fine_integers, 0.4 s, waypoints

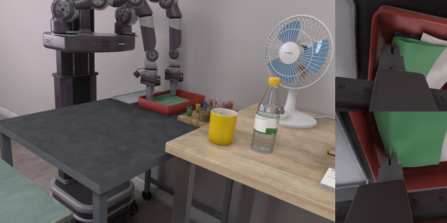R 336 106 41, -1 0 -100, 100 2 -1, 2. L 336 303 39, 0 1 -100, 100 1 0, 2. Base. Camera 1286 -960 421, -58 75 -30, 78 63 7
33575,10567,4088,-21916,-22438,37,244,33551,30337,3949,-22070,-22317,-111,243,0,0,0

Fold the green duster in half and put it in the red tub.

33572,10622,4001,-21913,-22437,55,1365,33569,30296,3945,-22070,-22308,-102,1364,0,2,2
